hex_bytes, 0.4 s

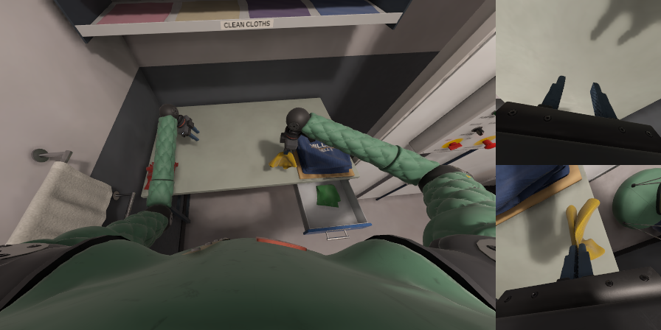R 187 658 482, -2 100 1, -12 0 -99, 3. L -306 751 668, 40 91 11, -7 -9 99, 45. Base. Head 0 58. Camera 1664, 0 85 52, 100 0 0

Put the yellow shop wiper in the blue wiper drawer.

ACDA8381880382D9C9FEF7FB7FF8007FF808801970800800800800800
